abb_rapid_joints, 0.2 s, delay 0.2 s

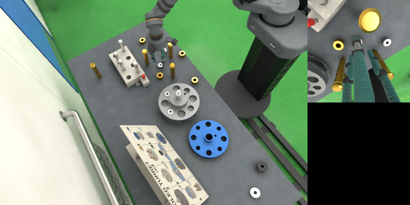R joints 53 -38 55 85 -12 46 -29, 571 -231 77, -1 0 -100, 4 -100 0, 50. Torso joints 818. Base. Camera 877 462 1122, -12 -42 -90, -86 49 -11
MoveAbsJ [52.7,-38.2,55.2,85.4,-11.8,46.3,-28.9], vmax, fine, tool0;
g_MoveTo 50.1;
Set_torso [818.4];
Set_base [0.0,0.0,0.0];

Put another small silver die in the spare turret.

MoveAbsJ [53.8,-39.6,58.3,84.9,-11.6,42.8,-29.8], vmax, fine, tool0;
